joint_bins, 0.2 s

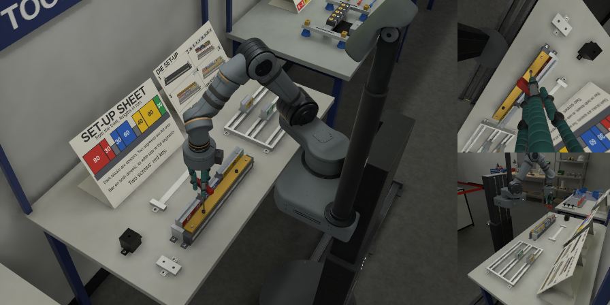R joints 23 -82 27 113 -12 47 -123, 380 230 1052, 0 0 -100, 18 98 0, 27. Torso joints 885. Base. Camera -223 1033 2295, 36 -58 -73, -85 -53 0

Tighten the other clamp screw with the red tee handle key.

126 130 127 130 129 127 65 34 128 128 128 128
